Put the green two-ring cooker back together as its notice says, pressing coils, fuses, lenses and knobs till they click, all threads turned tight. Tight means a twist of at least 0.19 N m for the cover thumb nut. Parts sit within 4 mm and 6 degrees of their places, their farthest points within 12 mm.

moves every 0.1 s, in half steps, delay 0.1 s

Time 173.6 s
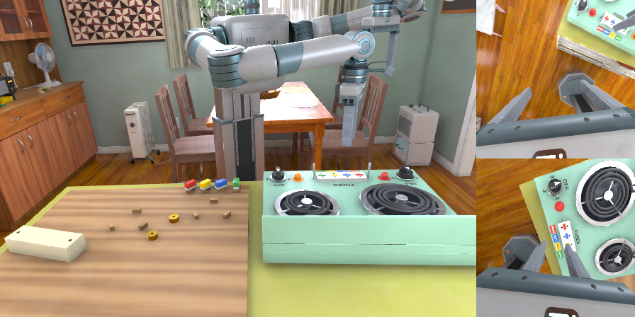C524 R577590466500600500453501412048e492531459 L619552535500600500412500453128e672500599

R436508505500502500500
R405512507500504500500
R380516509500506500500
R368518510500508500500
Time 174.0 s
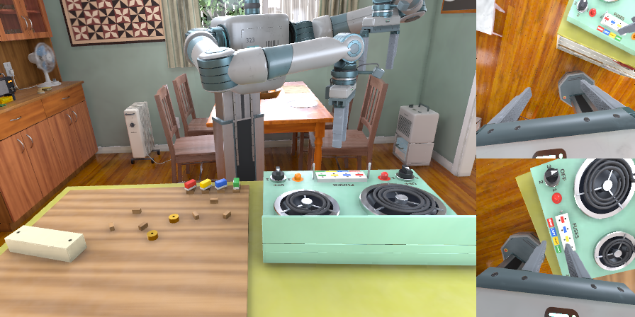C524 R566592466500600500452500412048e478533456 L620552535500600500412500453128e672500599

R362518509502508500500
R360520511502510500500
R360520511502510502500
R360520511502510502500
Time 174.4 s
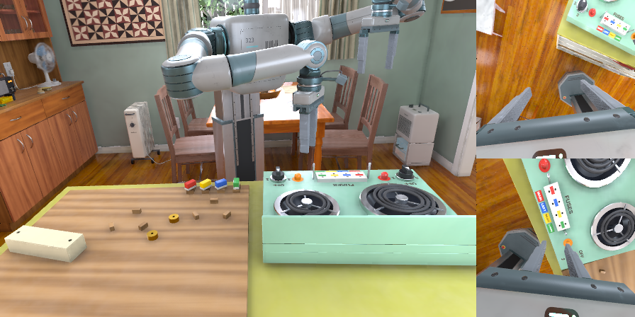C524 R542596468501600500447501415048e454536456 L619552535500600500412500453128e672500599

R360520509502510502500
R360520509500510502500
R360518509500510500500
R360518511500510500500e365494550
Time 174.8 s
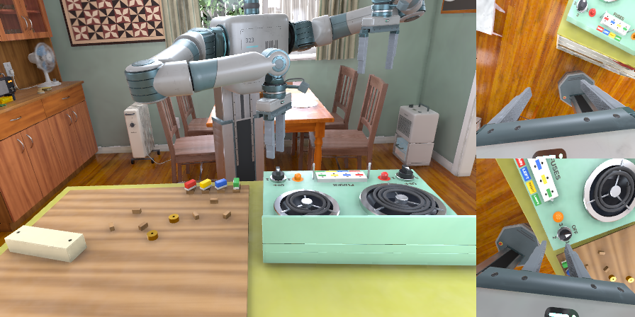C524 R518600469501600500442500418048e430537461 L619552534500600500412500453128e672500599

R362518511502510500500e365490559
R362520511502510502500e366488567
R362522511502510502500e370484576
R362522509500508502500
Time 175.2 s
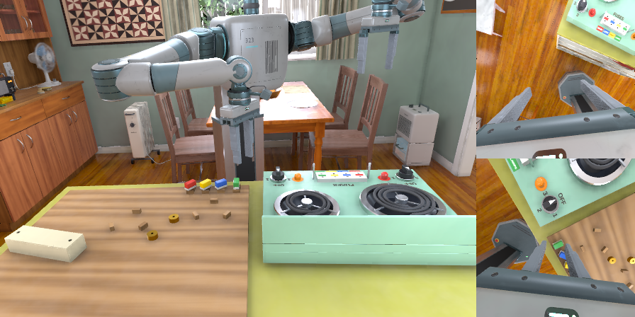C524 R493603470501600500437501422048e405535472 L619552534500600500412500453128e672500599

R364524510500508502500
R366526510500508500500
R374528511500506500500
R386532510500506500500
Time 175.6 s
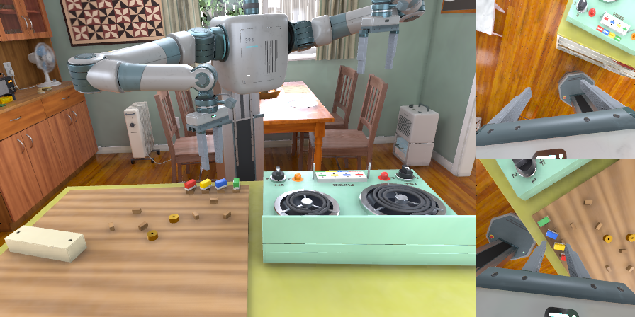C524 R469608471501600500433500425048e384531490 L619552534500600500412500453128e672500599

R417532507
R448528505
R475516502
hold
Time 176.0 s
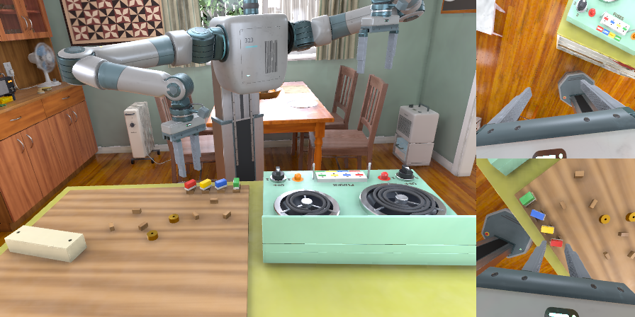C524 R455614472501600500432501427048e376529499 L619551534500600500412500453128e672500599

hold
hold
hold
hold
R504498503
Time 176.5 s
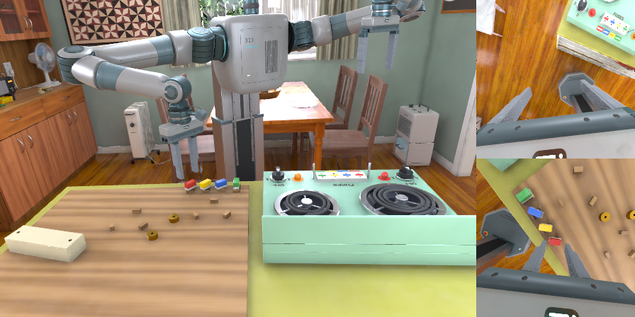C524 R455614472501600500432500427048e376528499 L619552534500600500412500453128e672500599

R506498503
hold
hold
hold
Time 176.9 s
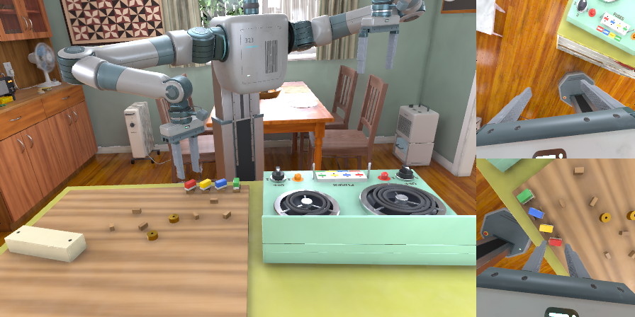C524 R455614472500600500432500427048e376529499 L619552534500600500412500453128e672500599

R499518504
R501534504500498502500
R501540504
R501534504
R500526502
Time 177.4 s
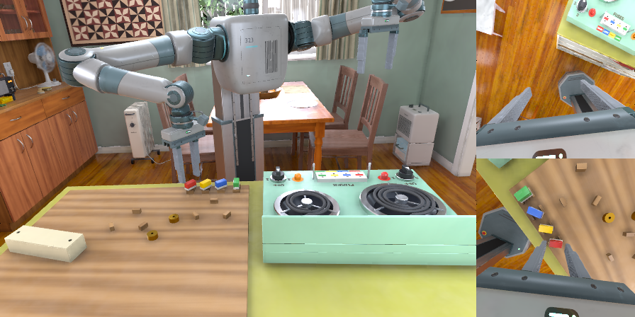C524 R455619472500600500432500426048e377531497 L619552534500600500412500453128e672500599

R500522502
R500514502
hold
R500502502
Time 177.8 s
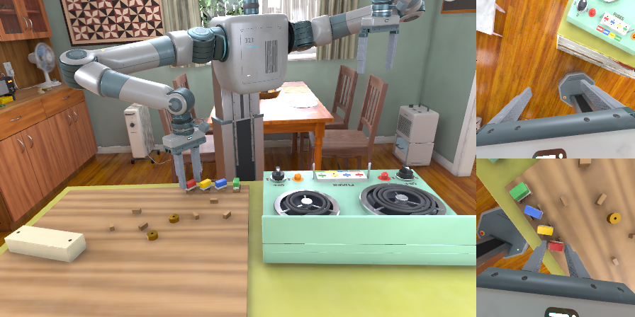C524 R455623472500600500433500426048e378532497 L619552534500600500412500453128e672500599

hold
hold
R500498502500500500460
R500498502500500500460
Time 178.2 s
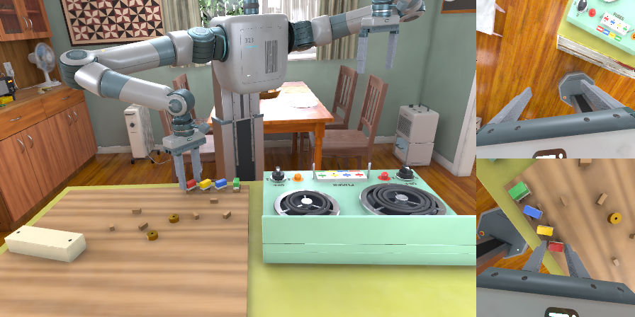C524 R455624472500600500433500426046e378532497 L619552534500600500412500453128e672500599

R500498502500500500465
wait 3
R502484502
R502468502
R506440501
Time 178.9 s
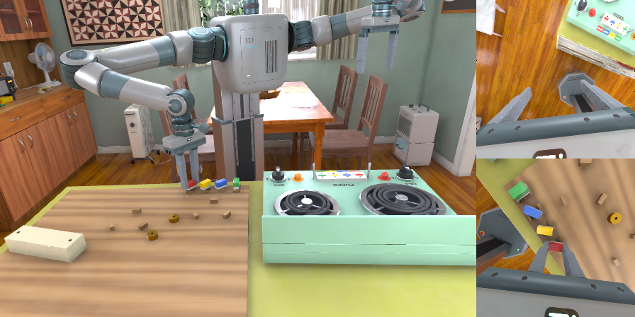C524 R456622472500600500433500426035e378531497 L619552534500600500412500453128e672500599

R514416501498498500500
R533398498500496500500
R552394495500494500500
R573404491500492500500e555496435
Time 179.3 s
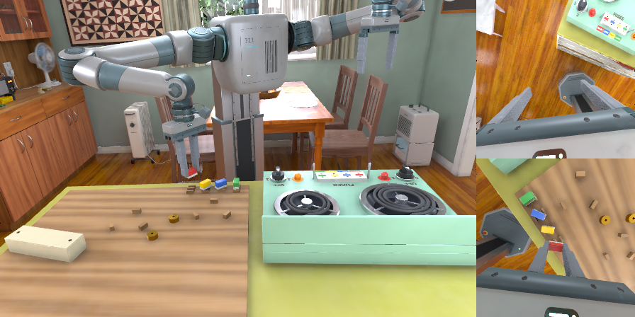C524 R459608472500600500433500425035e379529495 L619551535500600500412500453128e672500599

R587418490500490500500
R604434489500488500500
R616448487502484500500
R626464487500482500500
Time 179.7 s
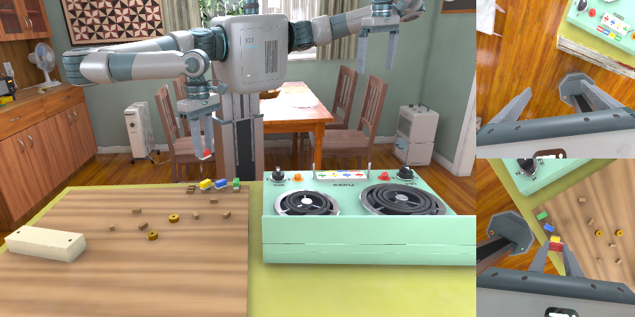C524 R475594470500600500438500421035e393529480 L619552534500600500412500453128e672500599

R633476484500480500500
R633488484500480500500
R633494484500478500500
R633496484498478498500e635506439
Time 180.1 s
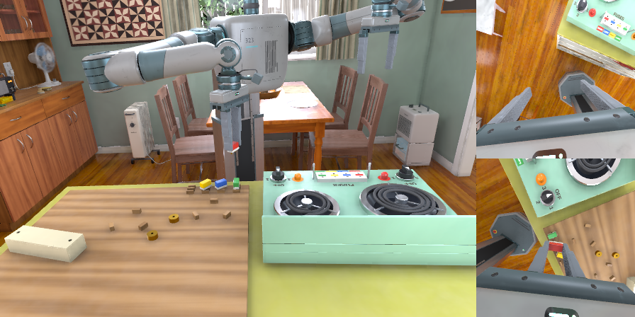C524 R498591467499600501448500414035e417532465 L619552534500600500412500453128e672500599

R633498484498476498500e631502449
R633498484498476498500
R633498484498476500500
R633498484498478500500
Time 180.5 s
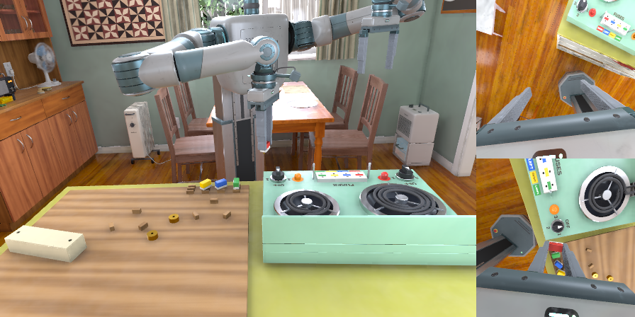C524 R522590464499600501461500408035e441532457 L619552534500600500412500453128e672500599

R633498484498478498500
R633498484498478498500
R631500483498478498500
R631502483498480498500
